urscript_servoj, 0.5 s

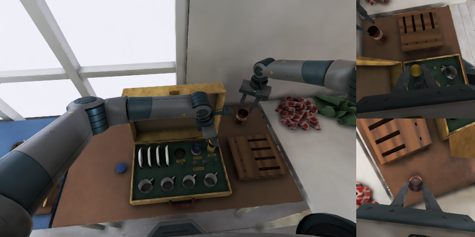R joints 80 44 -110 69 -88 62 -124, 679 -418 112, 0 0 -100, 50 87 0, 46. L joints 64 2 -91 90 -116 67 -1, 496 -206 140, 0 -35 -94, -100 0 0, 39. Torso joints 845. Base. Head -5 53. Camera 131 -10 802, 60 -5 -80, -9 -100 0
servoj([1.3886, 0.7693, -1.9148, 1.2037, -1.5284, 1.0836, -2.1717]) # right
rq_move(163) # right
servoj([1.1154, 0.0370, -1.5942, 1.5734, -2.0224, 1.1705, -0.0251]) # left
rq_move(177) # left
set_torso([0.845])
set_base([0.000, 0.000, 0.0000])
set_head([-0.0920, 0.9195])

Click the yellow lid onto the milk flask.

servoj([1.0667, 0.0298, -1.6217, 1.5103, -2.0541, 1.1189, -0.0632]) # left
rq_move(197) # left
